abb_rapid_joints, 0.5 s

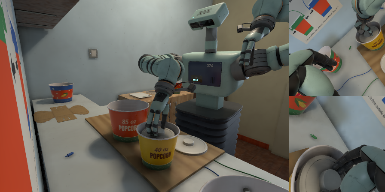R joints 98 14 -76 61 81 -79 85, 606 105 118, 1 0 -100, 98 20 1, 41, tips 13 13 104, 18 65 105, 3 67 105. L joints 117 105 -68 140 130 -100 95, 351 257 320, 0 0 -100, -100 0 0, 81, tips 13 10 103, 18 -89 104, 3 -90 105. Torso joints 241. Camera 951 387 327, -69 -69 -23, -71 71 1
T_ROB_R: MoveAbsJ [98.0,14.5,-76.3,61.5,80.6,-78.9,85.3], vmax, fine, tool0;
T_ROB_R: g_MoveTo 40.6;
T_ROB_R: Set_thumb [12.8,12.8,104.5];
T_ROB_R: Set_index [17.9,65.5,105.4];
T_ROB_R: Set_middle [3.3,66.5,105.3];
T_ROB_L: MoveAbsJ [116.9,105.1,-67.9,139.9,130.5,-100.1,94.7], vmax, fine, tool0;
T_ROB_L: g_MoveTo 80.6;
T_ROB_L: Set_thumb [12.7,10.3,103.3];
T_ROB_L: Set_index [17.8,-89.0,104.3];
T_ROB_L: Set_middle [3.4,-89.5,105.2];
Set_torso [241.1];

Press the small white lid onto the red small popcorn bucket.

T_ROB_R: MoveAbsJ [98.8,14.9,-75.7,62.1,81.6,-80.2,85.5], vmax, fine, tool0;
T_ROB_R: g_MoveTo 47.0;
T_ROB_R: Set_thumb [12.7,8.3,104.5];
T_ROB_R: Set_index [17.9,65.9,105.4];
T_ROB_R: Set_middle [3.3,68.2,105.3];
